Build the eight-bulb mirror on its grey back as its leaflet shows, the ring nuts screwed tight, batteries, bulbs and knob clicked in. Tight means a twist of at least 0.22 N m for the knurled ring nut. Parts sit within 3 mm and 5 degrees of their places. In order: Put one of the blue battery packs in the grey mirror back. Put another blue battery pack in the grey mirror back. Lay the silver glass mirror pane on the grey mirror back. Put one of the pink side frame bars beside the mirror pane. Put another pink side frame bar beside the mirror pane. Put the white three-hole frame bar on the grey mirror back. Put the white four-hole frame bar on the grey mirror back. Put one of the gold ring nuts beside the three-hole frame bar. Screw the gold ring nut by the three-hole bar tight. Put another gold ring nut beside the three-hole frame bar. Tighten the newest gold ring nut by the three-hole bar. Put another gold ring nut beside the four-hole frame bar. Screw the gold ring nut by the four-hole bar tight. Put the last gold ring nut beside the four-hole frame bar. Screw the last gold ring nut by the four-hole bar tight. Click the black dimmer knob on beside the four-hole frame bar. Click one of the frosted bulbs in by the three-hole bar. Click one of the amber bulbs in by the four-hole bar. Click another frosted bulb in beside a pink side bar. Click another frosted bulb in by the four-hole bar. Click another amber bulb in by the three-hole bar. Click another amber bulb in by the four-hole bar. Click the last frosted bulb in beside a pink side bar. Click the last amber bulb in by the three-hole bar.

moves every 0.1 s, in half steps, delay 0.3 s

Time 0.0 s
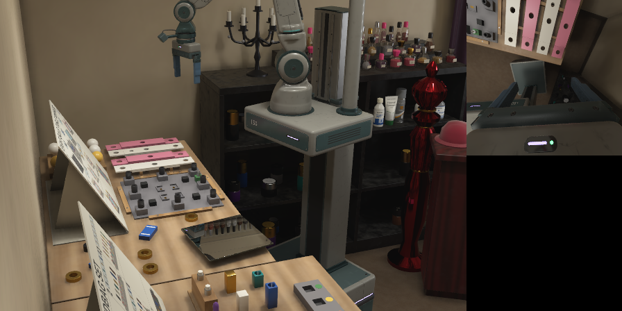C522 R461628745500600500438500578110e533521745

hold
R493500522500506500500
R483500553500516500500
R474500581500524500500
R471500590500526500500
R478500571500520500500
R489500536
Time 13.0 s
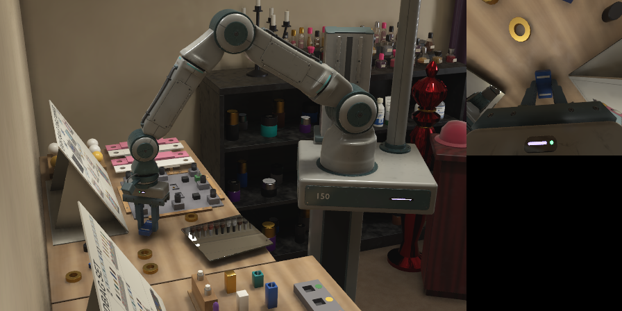C522 R446686587500600500404500527029e500561603

R512492629500550500500
R512498629500550500500
R511504628500550500500
R510508630500550500500
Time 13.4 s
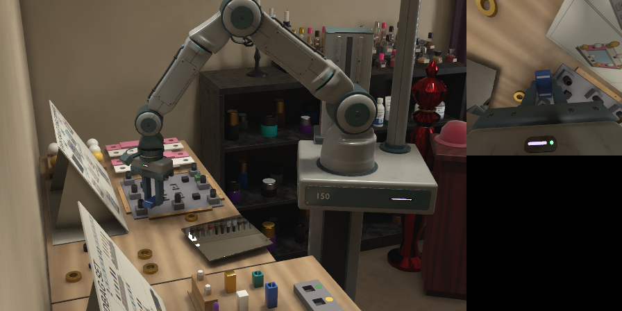C522 R447677609500600500418500557029e505553613

R511512628502550501500
R511512616502546501500
R510512599500538500500
R506508561500524500500
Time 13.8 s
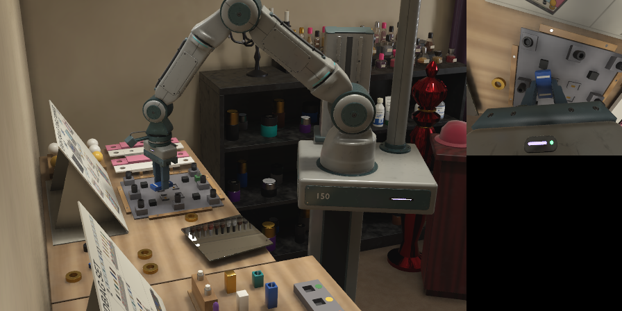C522 R449678635500600500443500582029e505553624

R503504525
hold
hold
hold
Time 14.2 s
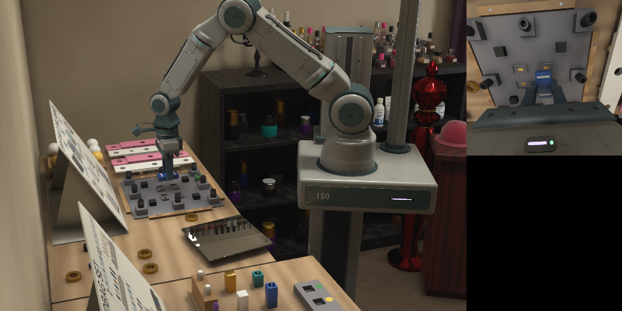C522 R451680655500600500467500594029e504555633

R494518501
R492536502
R493540500
R497528501
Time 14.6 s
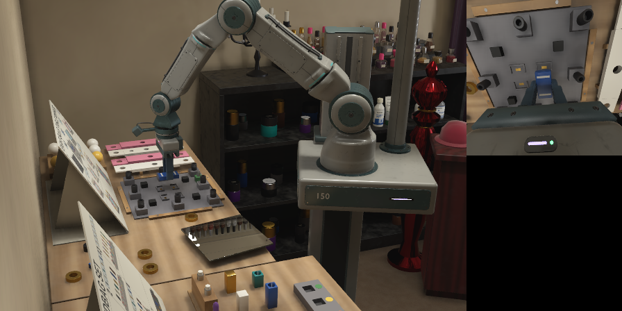C522 R451680655500600500467500594029e504555633

R500514500
R500510500500502500500
R500510500
R500514500
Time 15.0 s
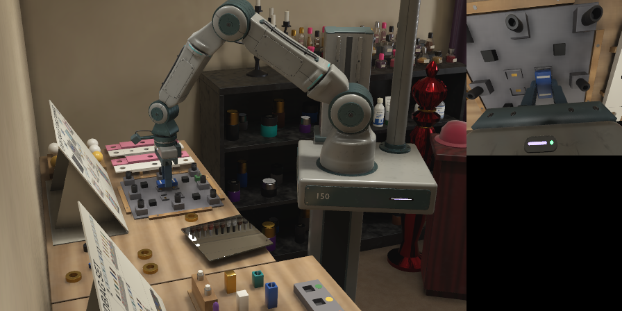C522 R450687655500600500467500594029e501560634

R500518500
R500524500
R500526500
hold
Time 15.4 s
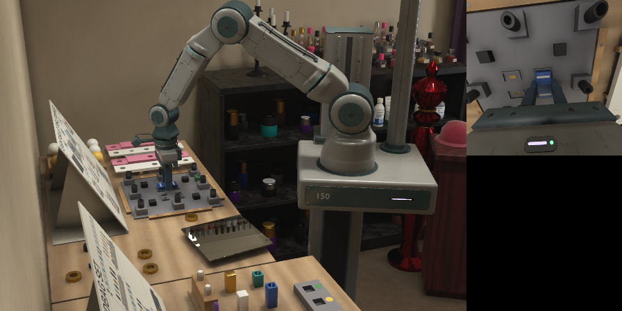C522 R450689655500600500468500595029e500561634

R500524500
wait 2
R500512500
R500500500
R500498500
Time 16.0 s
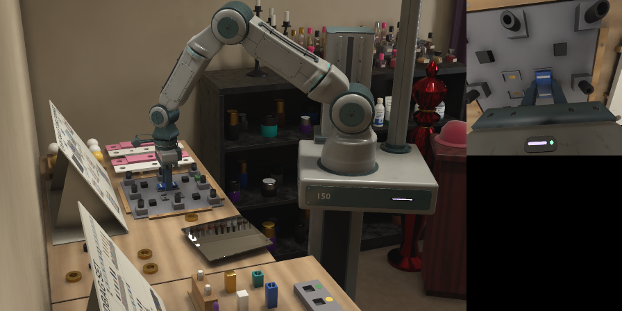C522 R450689655500600500468500595029e500562634

hold
hold
R500498500500500500513
R500500500
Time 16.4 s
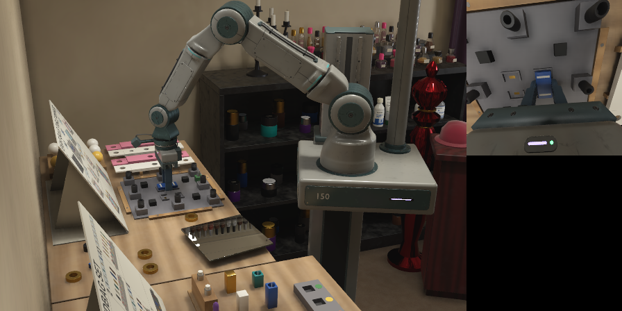C522 R450689655500600500468500595029e500562634

hold
hold
hold
hold
R500462500
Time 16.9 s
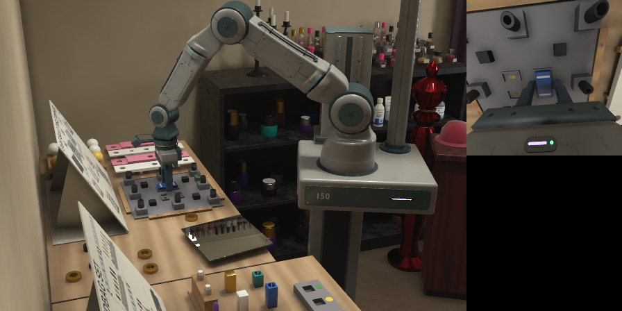C522 R450689655500600500468500595042e500562634

R500428496500498500500
R501420465502494501500
R503444428500488500500
R496468395500484500500
R493482381500484500500
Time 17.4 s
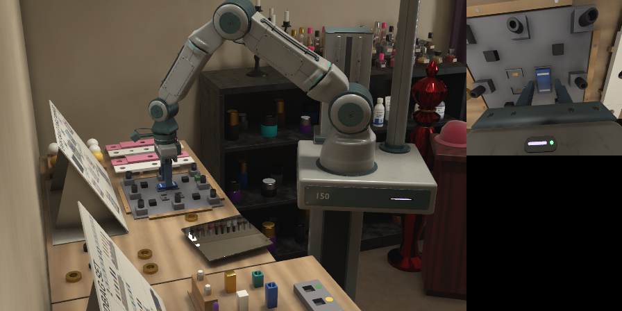C522 R450682655500600500467500595042e503557633

R489492372500484500500
R485498372498482499500
R481502374498482499500
R478504374500482500500
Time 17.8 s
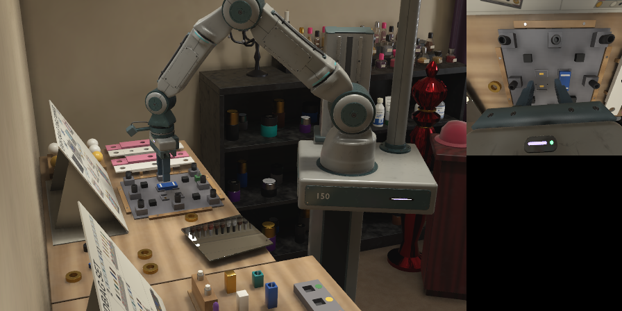C522 R450674637499600500459500591042e507551623

R472506373500484500500
R469506374500482500500
R466508376500482500500
R462508378500482500500
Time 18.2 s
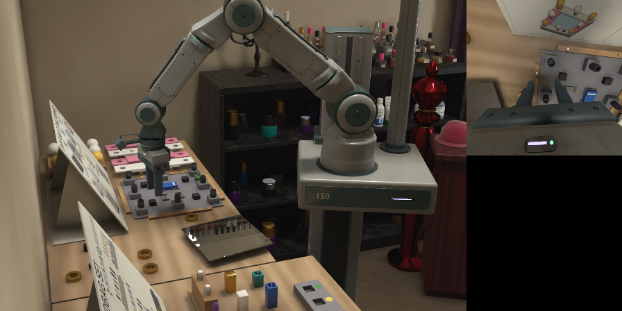C522 R446674611500600500448500585042e506552610

R459510379500484500500
R455510381500484500500
R451512383499482502500
R447512386499482502500
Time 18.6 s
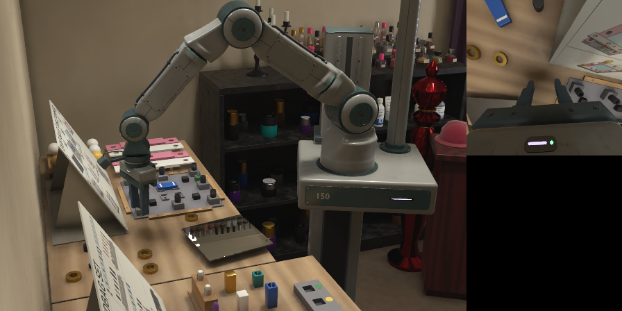C522 R439676586500600500438500578042e503558597

R448512396500484500500
R453510410500486500500
R470506447
hold
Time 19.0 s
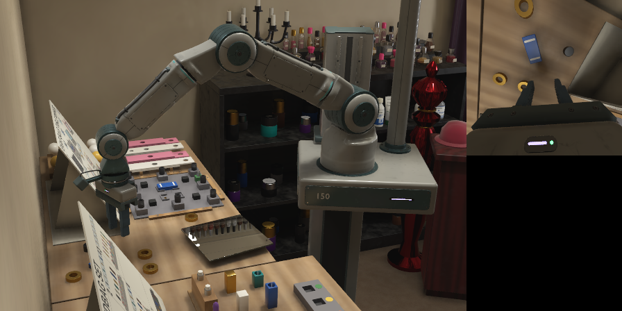C522 R430678562500600500429500570042e499571586

R498498499
hold
hold
hold
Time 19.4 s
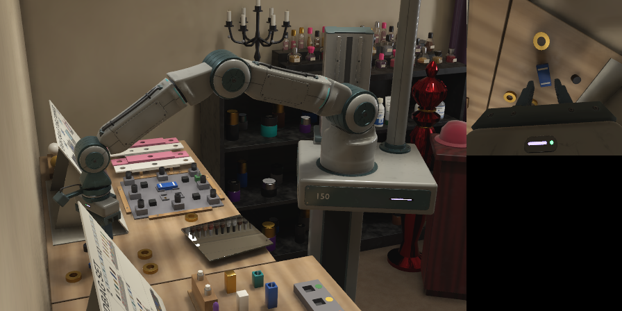C522 R423679550500600501425500566042e496582580

R499524502500492500500
R498548499500486500500
R500560500500486500500
R498550499500492500500
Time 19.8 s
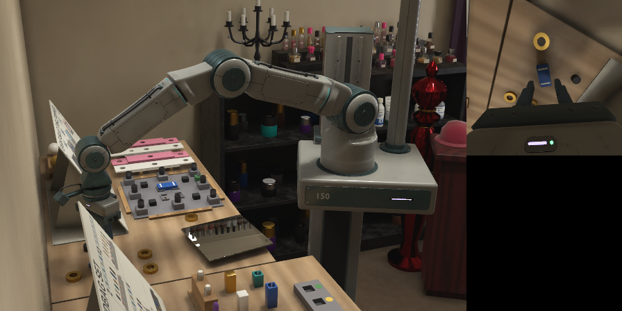C522 R423679550500600500425500566042e496582580

R500530500
R500514500
hold
hold
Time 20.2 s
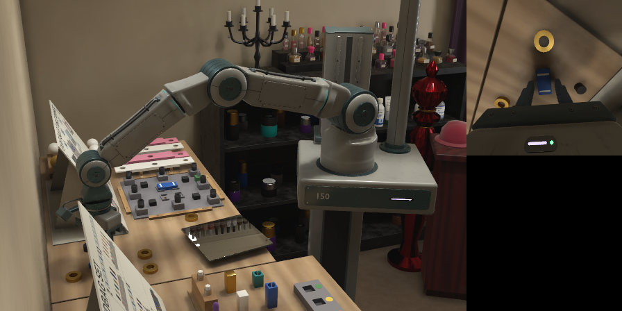C522 R423689550500600500420500559042e494588580

R500500500500500500460
R500500500500500500460
R500500500500500500460
hold
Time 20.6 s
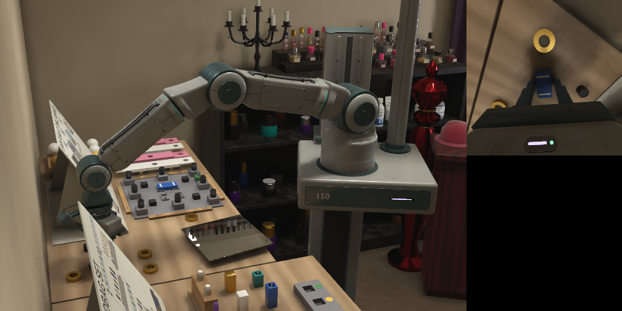C522 R423691550500600500419500559042e493590580

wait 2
R500488500
R504476505
R520458527499506502500
R543450556500514500500
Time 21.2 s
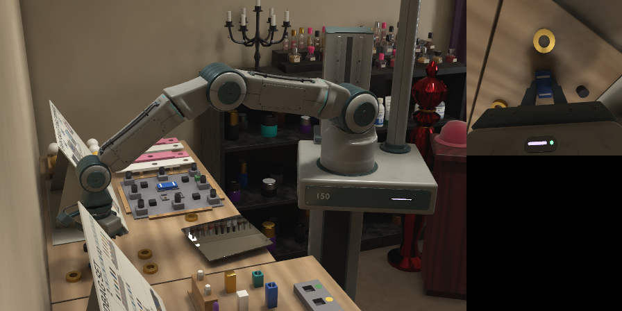C522 R423691550500600500419500559029e493590580

R558452584500520500500
R564464600500522500500
R562476611500524500500
R560482614501524498500
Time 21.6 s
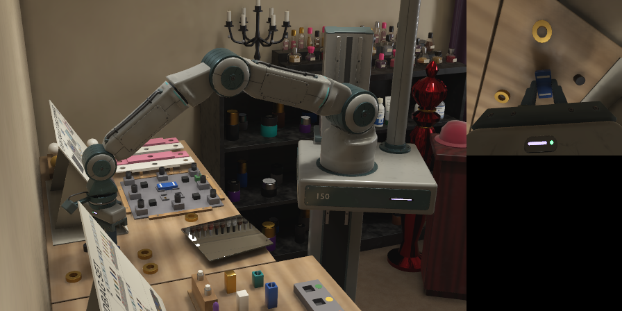C522 R427684555499600500422500563029e496579582

R556488617499522497500
R552490619501522498500
R546492625500522500500
R542494624500524500500
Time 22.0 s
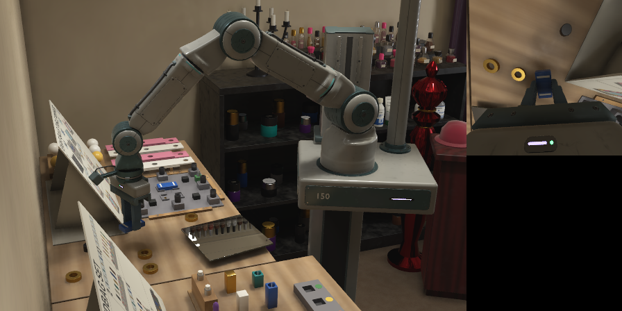C522 R439678577499600500433500574029e503561592

R536496625500524500500
R532498625501522498500
R526500626500522500500
R521506627500522500500
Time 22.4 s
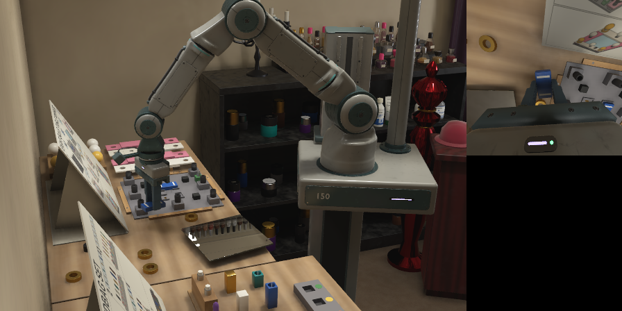C522 R449677601499600500446500584029e507552604

R514512618500520500500
R507516600501518498500
R503512559
R500506522502504501500
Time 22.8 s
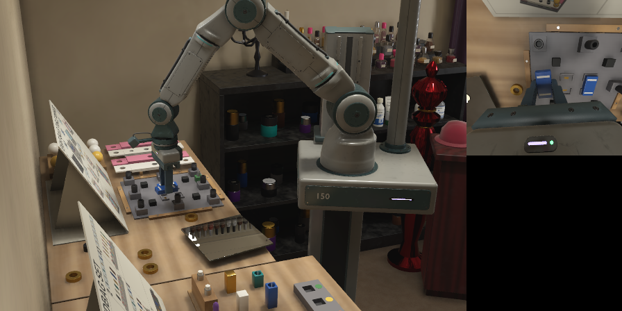C522 R454677626499600500459500591029e508549617

R500500500
hold
hold
R502522501498500499500
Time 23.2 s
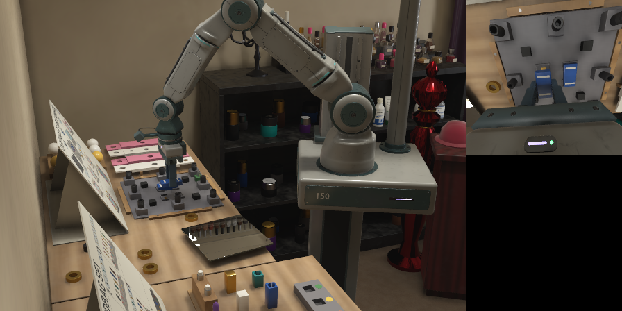C522 R455679640500600500467500594029e506551624

R502542501
R502546501
R500532500
R500516500
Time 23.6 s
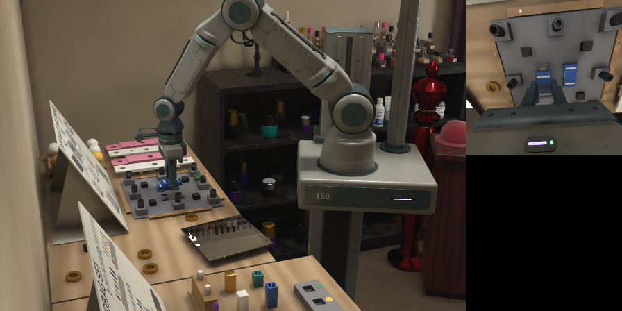C522 R455680640499600500467500594029e506552624

R500510500
R500510500
R500514500
R500518500
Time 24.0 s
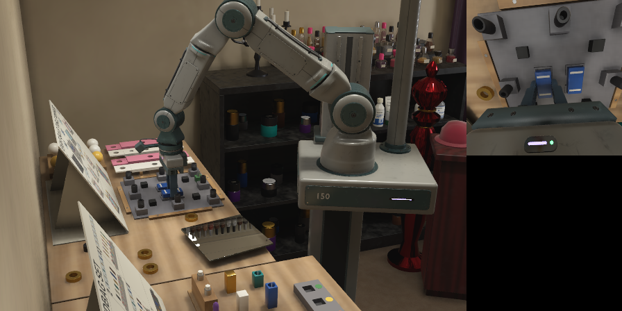C522 R456688640500600500467500594029e502556626

R500524500
R500526500
hold
hold
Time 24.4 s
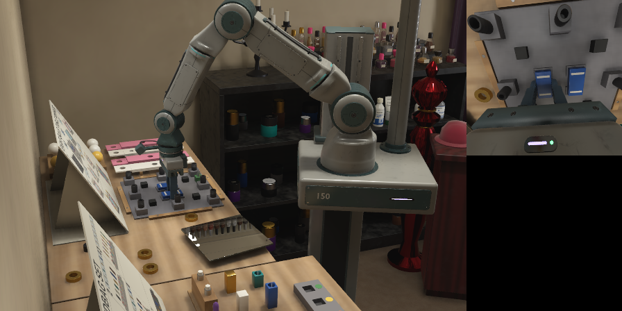C522 R455689640500600500467500594029e501557626

R500512500
R500500500
R500498500
R500496500
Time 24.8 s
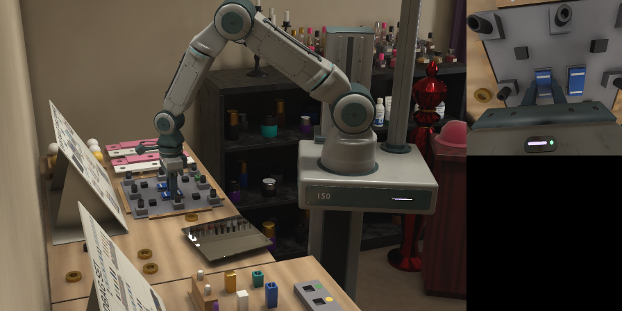C522 R455689640500600500467500594029e501558626

hold
hold
R500498500500500500513
hold
hold
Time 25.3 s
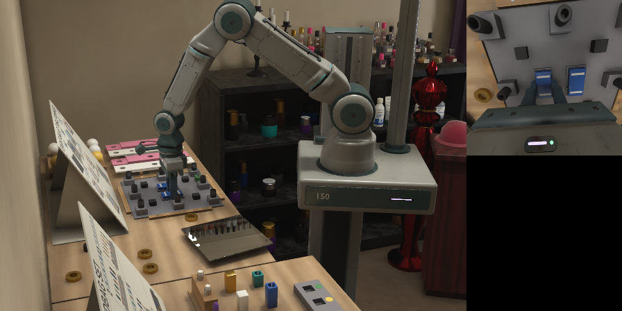C522 R455689640500600500467500594029e502557626

hold
R500502500
hold
hold
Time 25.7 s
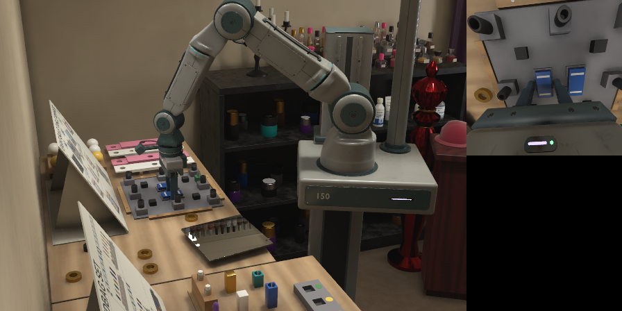C522 R455689640500600500467500594042e502557626

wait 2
R500464500
R505432496
R524418473499490502500
R551434442500480500500
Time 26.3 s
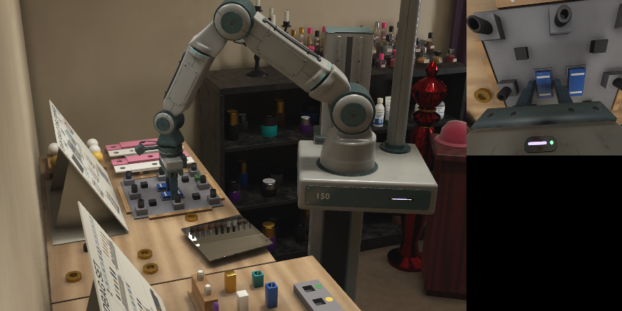C522 R455689640500600500467500594042e501557626

R572456413500472500500
R586476399500470500500
R594490394498470499500
R593496391498470499500
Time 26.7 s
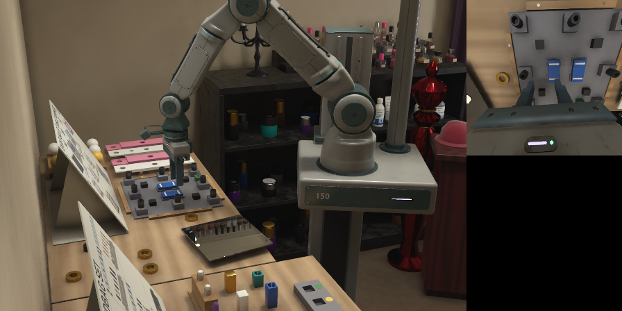C522 R462674633499600500459500591042e511547622

R593502391501470498500
R592506393501470498500
R588508400500472500500
R575506413500476500500
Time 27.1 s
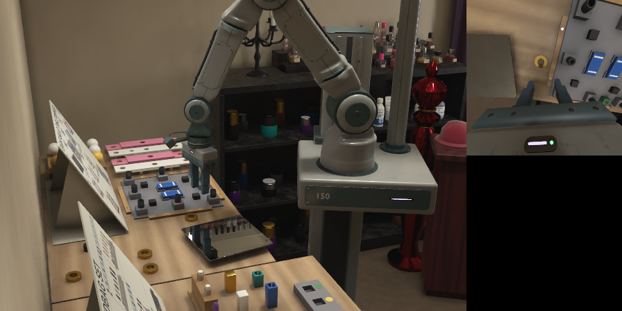C522 R480672611499600499441500580042e521537613

R546504446498484499500
R517502478
hold
hold
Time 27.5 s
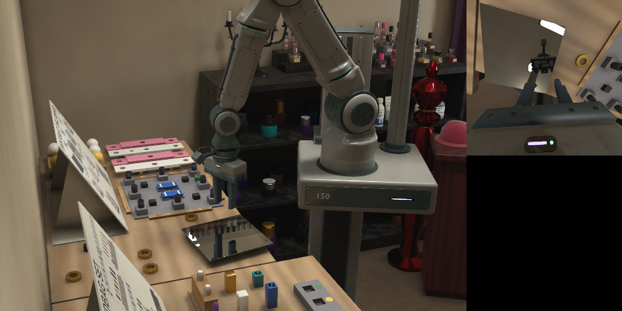C522 R497674592499600500427500568042e529534602

hold
B498500497
B490500488
B479500474
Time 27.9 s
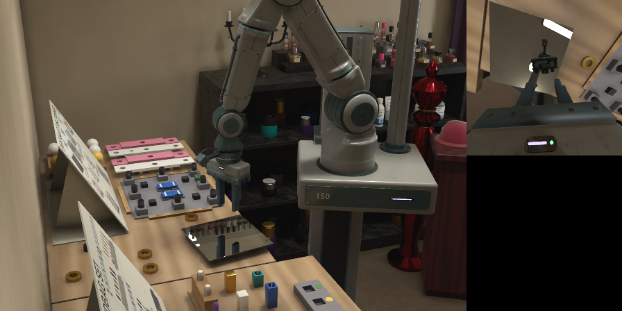C522 R498674591500600499426501567042e529534601

B467501459
R501500506 B456502446
R501500503 B447503435
B440504428
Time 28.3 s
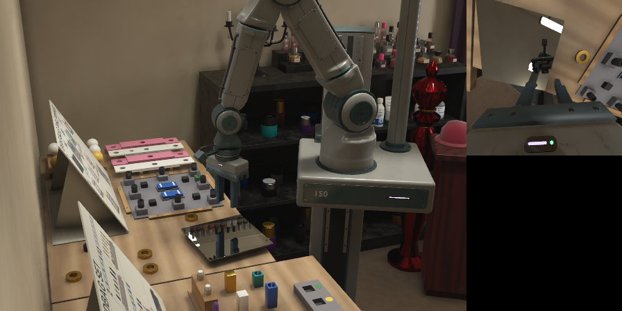C522 R497674600500600499429500570042e529534606

R501498503 B436505422
B433505419
B432505419
R500500500 B432505421
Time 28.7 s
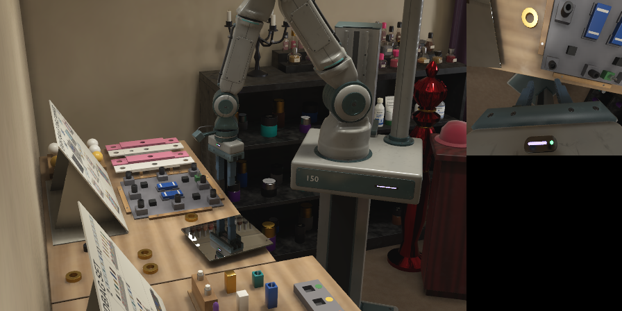C522 R496674637500600499443501582042e528534635

B436505423
B442504430
B449504440
B458503452
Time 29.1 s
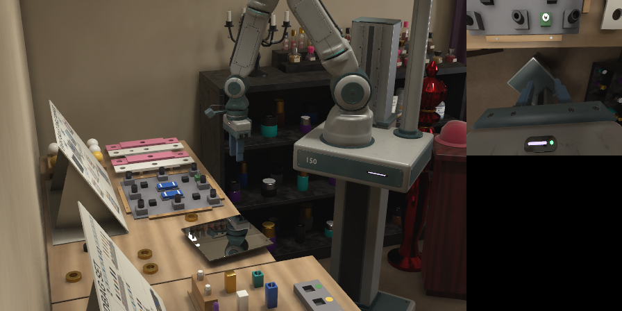C522 R505674683499600499463501593042e536534673

B468502464
R499500497 B480501479
B491501492
R499500494
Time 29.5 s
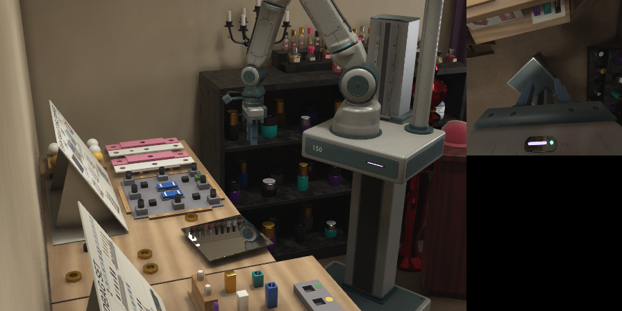C522 R518674715499600499479501598042e548534702

hold
R500500500
hold
hold
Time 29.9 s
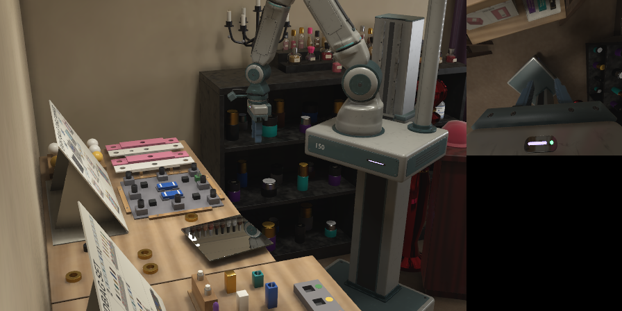C522 R520674718499600499481501598042e551534707

hold
hold
hold
R484502469501490506500 B500500500
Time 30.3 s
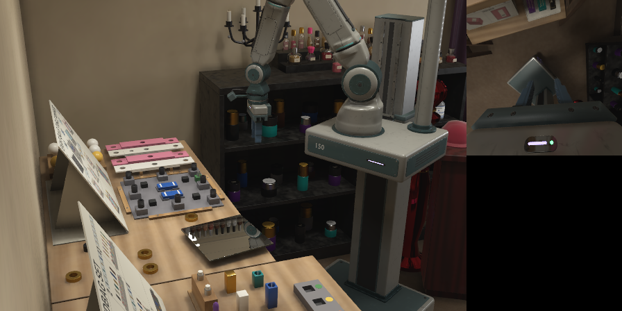C522 R520674719499600499481501598042e551534707

R467506436503478514538
R455508407503468521500
R452508398504464524500
R452510389505460529500
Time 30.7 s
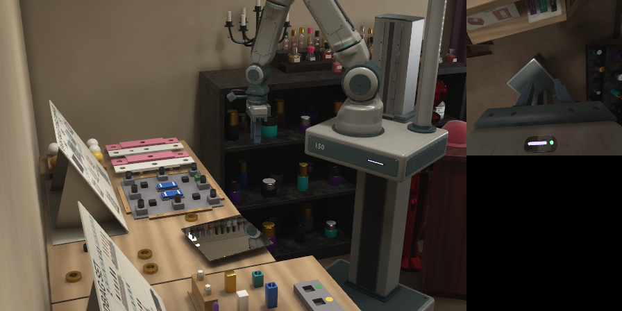C522 R519674715497600499477500597044e551534707

R455510378504456534500
R460508370505452537500
R467506367504448538500
R474504362505446544500
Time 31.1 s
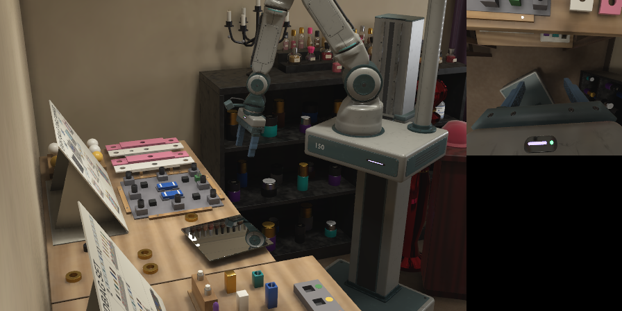C522 R509676694479598500454490588080e548535697

R482502361504446545500e478530412
R490496360505446548500e484536407
R500492360506446549500e490540401
R511486360509448553500e501544391
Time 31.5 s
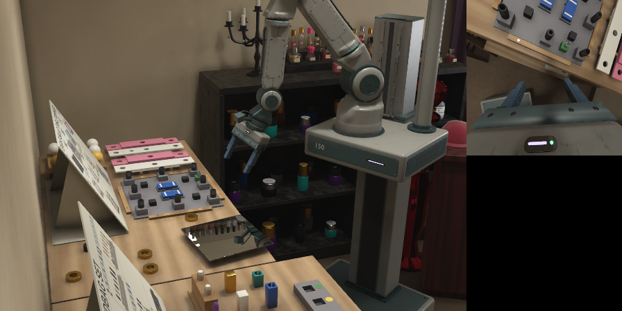C522 R503677667454588491431471566080e544538680

R522480362509450553500
R530472367511454550500
R538464370514458549500
R547458375516464549500
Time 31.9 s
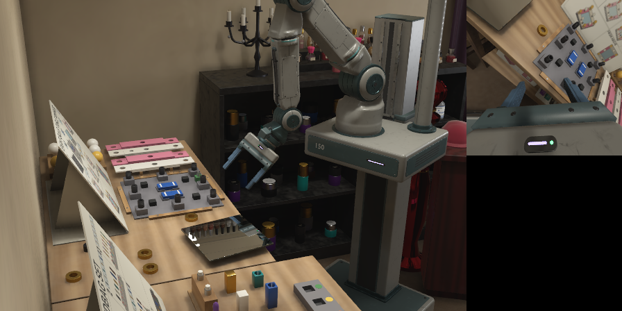C522 R504675639433570474426443536080e542546660

R552456381519470545500
R557452389520476539500e582500439
R559454397522480536500e582494453
R558464409526484531500e578496460
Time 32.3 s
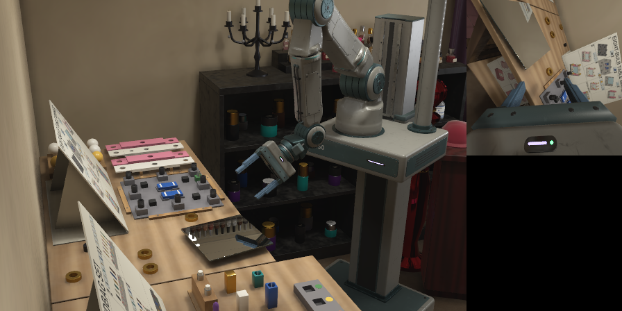C522 R512668613423549459443418510080e551552639

R551478424526488526500e570502464
R533490452518494516500e543502478
hold
R500498500
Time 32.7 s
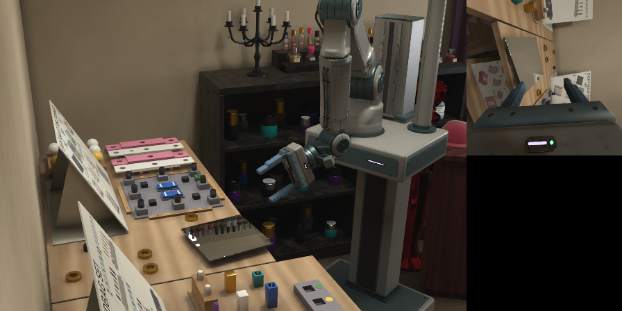C522 R523660594418537456464407489080e568551628

hold
hold
R497520475496500507500
R494544451492500512500
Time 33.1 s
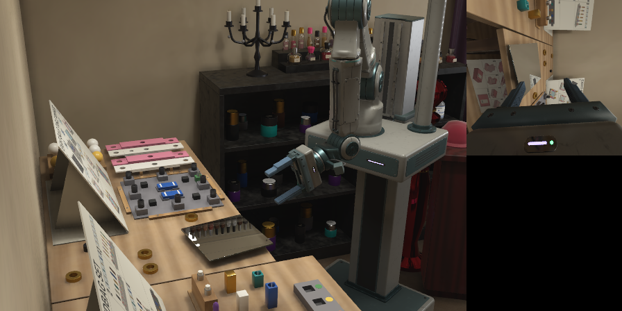C522 R526659590417535456469406483080e573552625

R487576446491500513500
R475586461492500512500
R464574475495500508500
R459548476
